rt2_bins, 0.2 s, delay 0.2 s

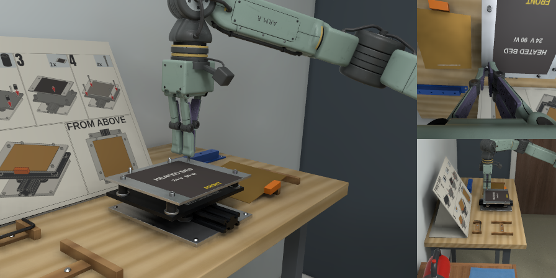R 538 495 93, 0 0 -100, -65 76 0, 7. Base. Camera -159 628 259, 95 -24 -21, -23 -97 5

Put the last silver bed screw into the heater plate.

0 128 127 125 128 128 128 246 128 128 128
